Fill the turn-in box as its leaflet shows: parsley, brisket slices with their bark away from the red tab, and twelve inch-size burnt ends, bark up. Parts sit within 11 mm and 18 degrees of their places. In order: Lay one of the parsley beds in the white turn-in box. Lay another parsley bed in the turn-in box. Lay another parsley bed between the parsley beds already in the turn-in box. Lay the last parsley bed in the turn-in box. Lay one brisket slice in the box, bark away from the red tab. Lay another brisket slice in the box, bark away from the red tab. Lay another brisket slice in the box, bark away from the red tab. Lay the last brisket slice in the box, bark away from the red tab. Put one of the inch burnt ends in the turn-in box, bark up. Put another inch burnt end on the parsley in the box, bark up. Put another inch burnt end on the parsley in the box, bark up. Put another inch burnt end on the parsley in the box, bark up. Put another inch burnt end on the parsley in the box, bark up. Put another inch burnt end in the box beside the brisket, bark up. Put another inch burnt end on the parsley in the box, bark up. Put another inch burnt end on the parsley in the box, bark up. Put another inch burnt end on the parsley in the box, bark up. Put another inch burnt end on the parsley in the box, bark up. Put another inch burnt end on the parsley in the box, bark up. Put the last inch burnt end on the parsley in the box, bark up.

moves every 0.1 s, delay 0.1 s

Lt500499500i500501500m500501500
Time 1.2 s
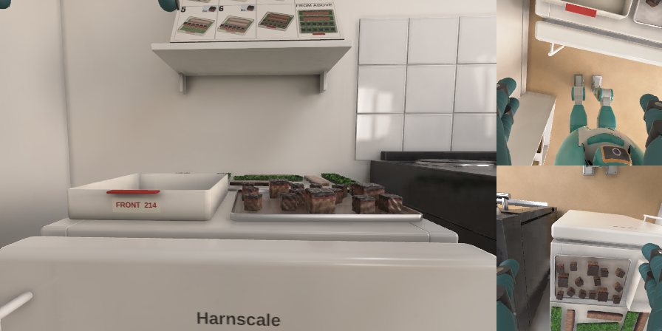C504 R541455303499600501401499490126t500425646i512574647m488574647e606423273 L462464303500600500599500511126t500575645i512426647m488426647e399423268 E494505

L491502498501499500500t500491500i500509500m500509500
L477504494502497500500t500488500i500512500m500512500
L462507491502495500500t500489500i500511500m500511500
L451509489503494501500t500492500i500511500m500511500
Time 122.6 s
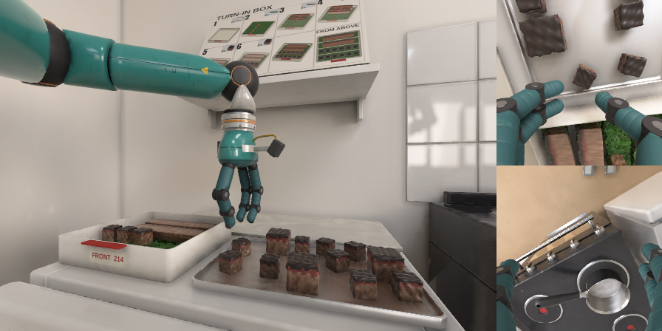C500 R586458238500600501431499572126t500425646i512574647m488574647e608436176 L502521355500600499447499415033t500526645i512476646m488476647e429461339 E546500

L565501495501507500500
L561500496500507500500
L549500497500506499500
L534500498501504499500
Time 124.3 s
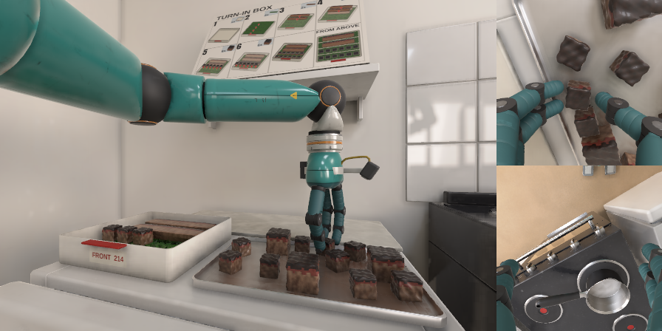C500 R586458238500600501431499572126t500425646i512574647m488574647e608436176 L532530352500600500442500419032t500525645i512476646m488476647e458472344 E546500

Lt500496500i500504500m500505500
Lt500496500i500504500m500505500
Lt500499500i500501500m500501500
Lt500497499i500502499m500503499
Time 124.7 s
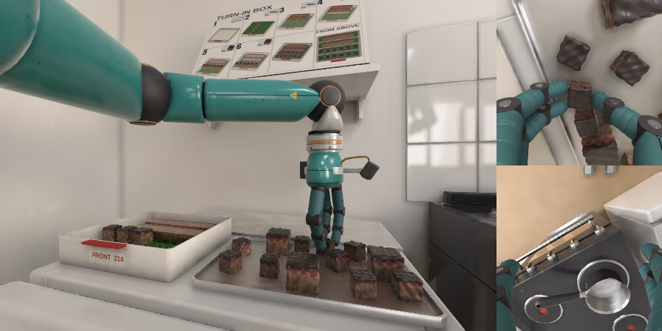C500 R586458238500600501431499572126t500425646i512574647m488574647e608436175 L532530352500600500442500419023t500521645i512480646m488481647e457472344 E546500

Lt500497499i500502499
hold
Li500502500
hold
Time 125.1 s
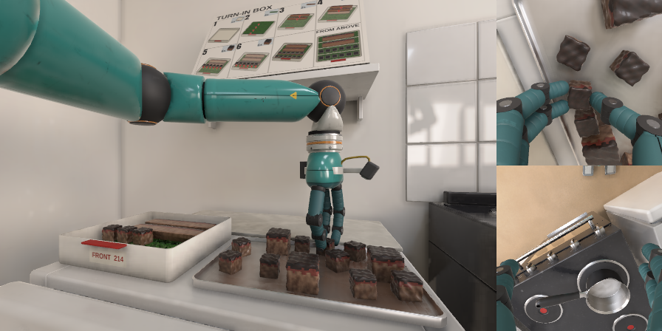C500 R586458238500600501431499572126t500425646i512574647m488574647e608436176 L532530352500600500442500419021t500519645i512481646m488482646e457472344 E546500

hold
L500489500
L499478500
L494476501501499500500e495485499
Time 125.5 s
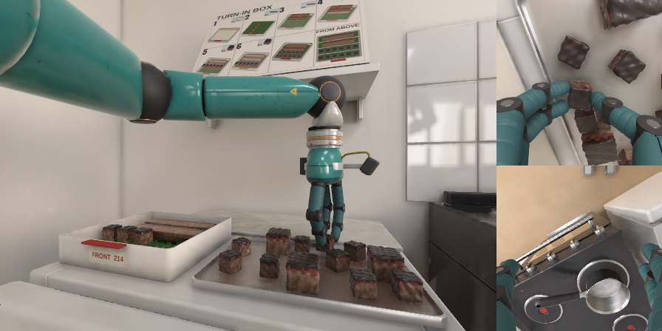C500 R586459238500600501431499572126t500425646i512574647m488574647e608437175 L531524353501600500442500419021t500519645i512482646m488482646e457470344 E546500

L488481500
L477487501500497501500
L465492501499496501500
L452495502499495500500
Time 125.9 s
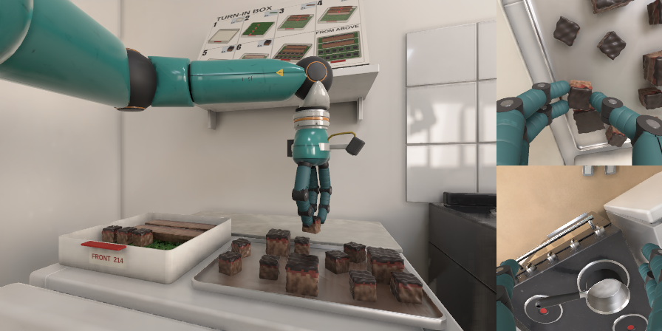C500 R586459238500600501431499572126t500425646i512574647m488574647e608437175 L521520353500600500445500416021t500519645i512482646m488482646e448466344 E546500

L442498502500494500500
L437498502500493500500
L436497502500493500500
L436496502499493501500
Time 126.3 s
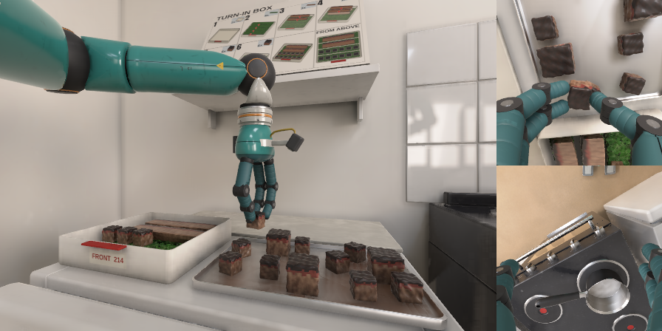C500 R586459238500600501431499572126t500425646i512574647m488574647e608437175 L495519354500600501454501411021t500519645i512482646m488482646e422458336 E546500

L437495502499493501500
L439496502500493500500
L442498502500493500500e463478461
L452499501499495500500
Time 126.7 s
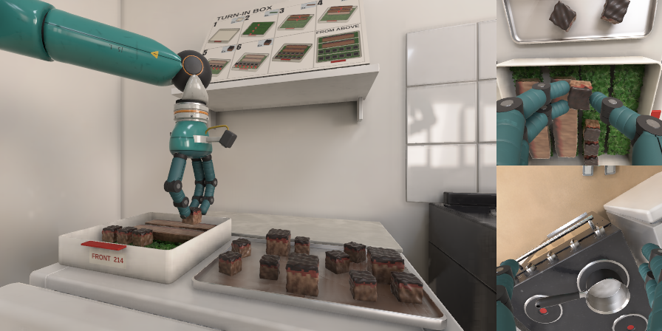C499 R586459238500600501431499572126t500425646i512574647m488574647e608437175 L465517355500600500465500406021t500519645i512482646m488482646e403447320 E546500

L467500501499496500500
L483500501500498501500
hold
L500500500
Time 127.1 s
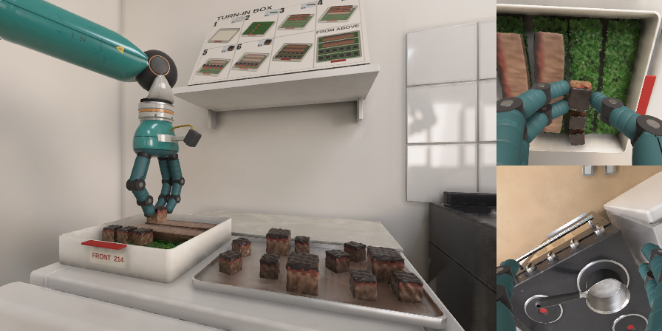C500 R586459238500600501431499572126t500425646i512574647m488574647e608437175 L459517355500600500467500406021t500519645i512482646m488482646e398444314 E546500

hold
L500502500
L500510500
L500518500
L499522500
